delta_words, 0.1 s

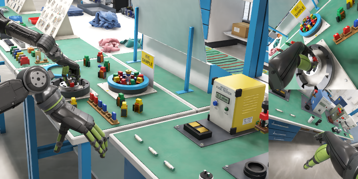R -124 541 902, 1 100 1, 100 -1 3, 96, tips 15 -12 123, 21 106 124, 4 106 125, -13 107 122, -28 104 102. L -265 675 1701, 1 100 1, -87 1 -49, 7, tips 15 -32 124, 15 -63 125, 7 -45 63, -10 -43 55, -22 -42 51. Base. Camera 733, 1 38 93, 100 -3 0

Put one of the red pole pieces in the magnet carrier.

R right 0 tipaway 0 L down 1 open 3t500503500i500497500m500500501r500500500l500500500
